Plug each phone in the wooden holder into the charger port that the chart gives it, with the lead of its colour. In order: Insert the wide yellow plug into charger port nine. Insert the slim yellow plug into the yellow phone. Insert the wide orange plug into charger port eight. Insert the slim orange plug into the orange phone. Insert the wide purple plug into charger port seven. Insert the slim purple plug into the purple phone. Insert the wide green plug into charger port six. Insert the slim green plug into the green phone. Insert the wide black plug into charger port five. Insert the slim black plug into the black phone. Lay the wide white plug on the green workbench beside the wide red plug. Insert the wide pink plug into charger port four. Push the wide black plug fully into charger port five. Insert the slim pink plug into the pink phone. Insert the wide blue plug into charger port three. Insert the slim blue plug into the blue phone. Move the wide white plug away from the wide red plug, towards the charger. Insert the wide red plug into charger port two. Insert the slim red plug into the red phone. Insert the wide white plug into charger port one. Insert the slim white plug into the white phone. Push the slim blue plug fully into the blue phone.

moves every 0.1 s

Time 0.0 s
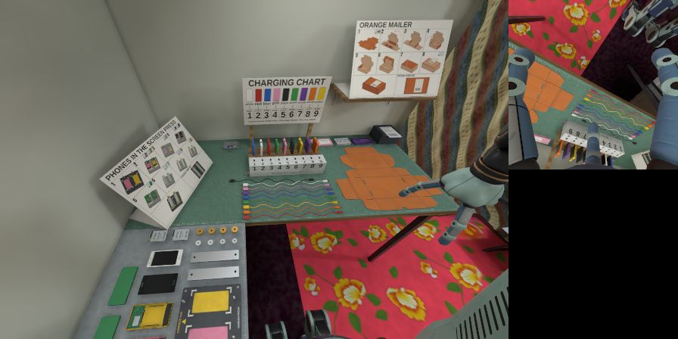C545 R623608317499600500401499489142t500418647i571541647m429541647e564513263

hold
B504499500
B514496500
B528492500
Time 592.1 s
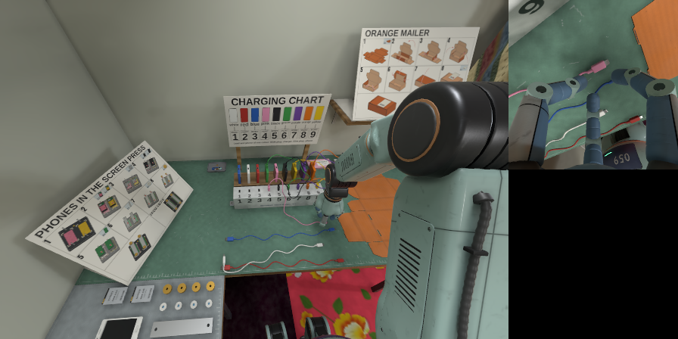C545 R570661344507600500554496416029t500483646i529517647m485508647e557528294

hold
R500500500
hold
Rt500502500m502499500
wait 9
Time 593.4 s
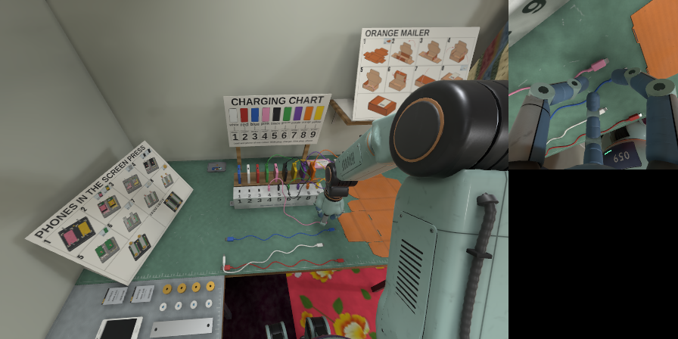C545 R570661344507600500554496416026t500485646i529517647m487507647e557528294

R498510503
R496519505500501501500
R496520504500502501500
R498515502
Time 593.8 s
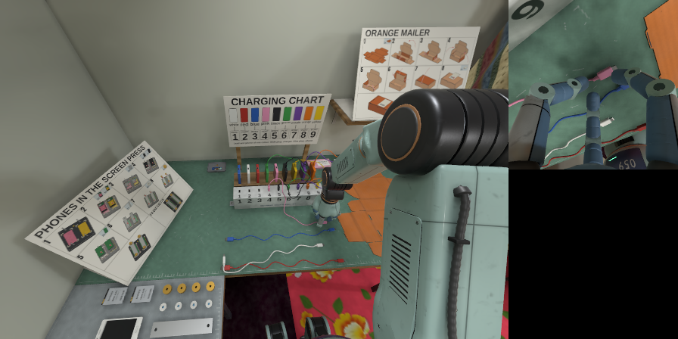C545 R569668345506600500552496415026t500485646i529517647m487507647e557532298

R499511500
R500507500
R501504500
R502502500
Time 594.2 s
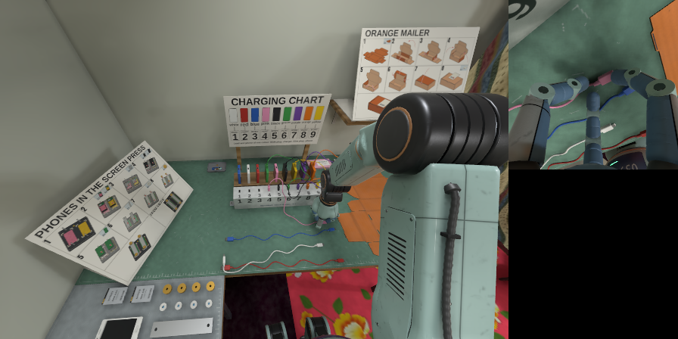C545 R569670346506600500552497415026t500485646i529516646m487507647e557534301

R502502500i501501501
R502502500
R502502500
Ri502501501
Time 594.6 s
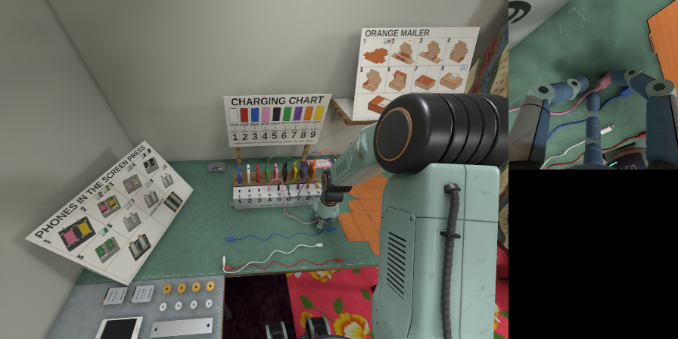C545 R570670346507600500552497415026t500485646i528517646m487507647e557534301

Ri503501501
hold
Ri500500501m501499500
R501501500t500504500i496498500m505497500
R502501500
R503501500t500504500i496497500m505497500
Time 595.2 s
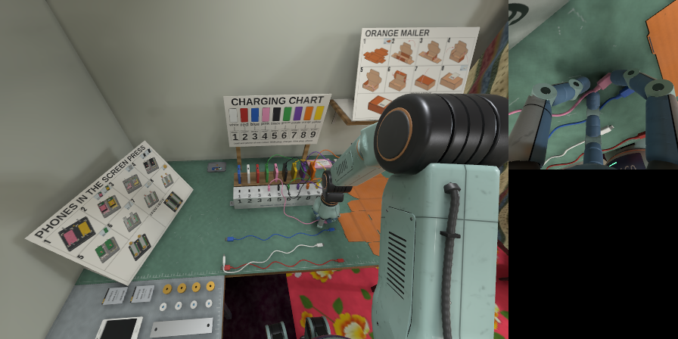C545 R570671346507600500552497415021t500488646i527516646m490506647e558534301

R503501500t500504500i496498500m505497499
R503501500t500504500i496498500m505497499
R503501500t500504501i497498501m503499500
R503500500t500505500i497498501m501500500
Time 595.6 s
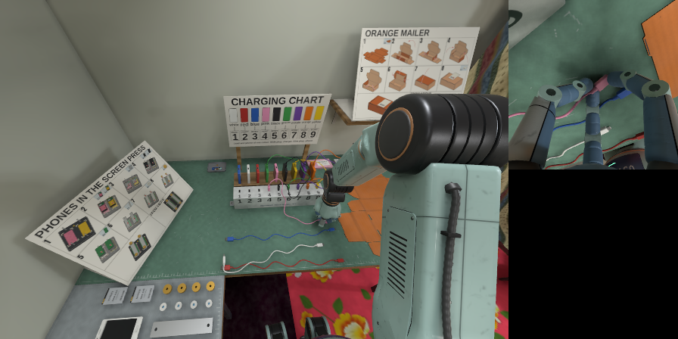C545 R571671346506600500552497415014t500491647i524514646m493503647e558534301

R503500500t500500499i496498500
R502499500i495497500
R502497500t500506497i496497498m507497496
R501494500t500510496i492495496m511495494
